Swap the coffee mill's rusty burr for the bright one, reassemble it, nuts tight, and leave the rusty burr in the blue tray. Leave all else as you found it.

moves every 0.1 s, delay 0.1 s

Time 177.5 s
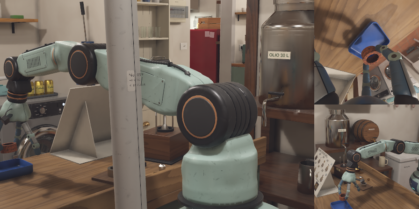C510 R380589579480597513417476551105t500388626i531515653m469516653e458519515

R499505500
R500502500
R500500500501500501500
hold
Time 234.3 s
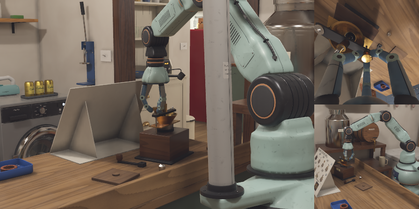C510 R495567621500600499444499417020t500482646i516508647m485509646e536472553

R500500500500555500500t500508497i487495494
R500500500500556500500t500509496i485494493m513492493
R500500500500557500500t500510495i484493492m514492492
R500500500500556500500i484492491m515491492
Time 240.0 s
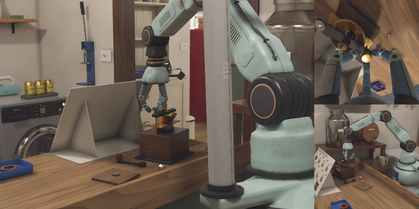C510 R495567621500600500457500410031t500476646i520512647m480512647e536472552

Rt500504501i496497500m505497500
hold
Rt500505500i495497500m505497500
Rt500506500i495497500m502499500
Rt500504498i496498498m505497497
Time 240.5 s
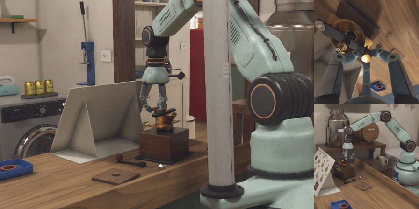C510 R495567621500600500456500410023t500480647i517510647m483510647e536471552

Rt500506496i492495495m510494494
Rt500508495i489494493m512493493
Ri490494494m511494494
R500499500500512500500i490495495
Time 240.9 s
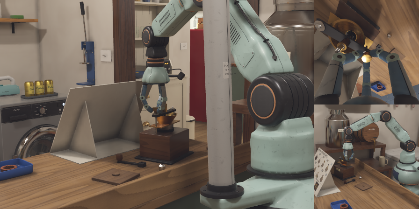C510 R495567621500600500456500410020t500482646i516509646m484509646e536472553

R500499500500535500500t500507497
R500499500500551500500m510494495
R500499500500555500500t500508497i489495495m511493495
R500499500500556500500t500509496i487494494m512493494
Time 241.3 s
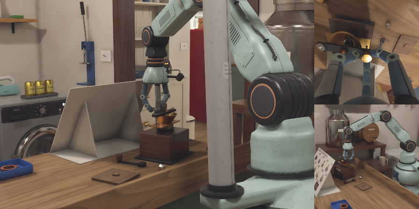C510 R495567621500600500416500446020t500482646i516509646m485509646e536472553

R500499500500556500500t500510496i486493493m514492493
R500499500501556501500t500511495i485493492m514491492
R500499500501556501500
R500499500500556500500
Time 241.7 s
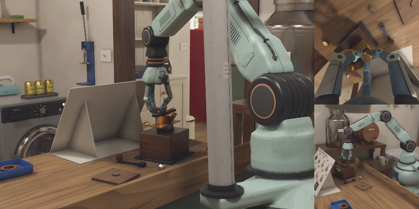C510 R495567621500600500404500527020t500482646i516508646m485509646e536472552

R500499500499557500500
R500499500500556501500
R500499500501556501500
R500499500500556500500
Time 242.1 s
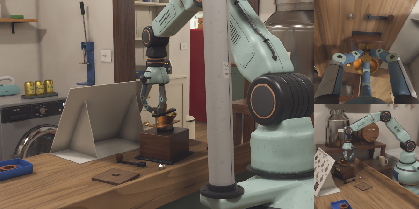C510 R495567621500600500457500590019t500482646i516508646m485508646e536472553

R500499500500556500500
R500499500500555500500
R500499500500555501500
R500499500501556501500
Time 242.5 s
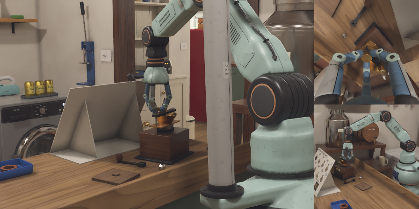C510 R495568621500600499538501592019t500482646i516508646m485508646e536472553

R500499500501556500500
R499499500500556500500
R499499501500556500500
R500499501500555500500
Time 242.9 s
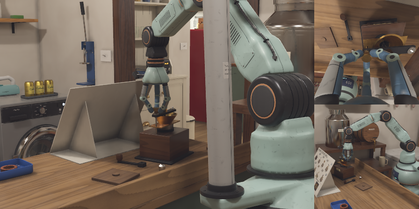C510 R495568621500600500595500532019t500482646i516509646m485509646e536472553

R500499500500556500500
R500499500501557500500
R500499500501556500500
R500499500500543500500
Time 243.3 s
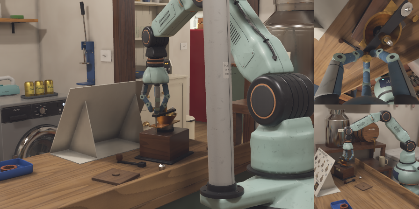C510 R495568621500600500587500451019t500482646i516509646m485509646e536472553

R500499501500521500500
hold
hold
R500499500500498500500t500508496i489495494m511493494
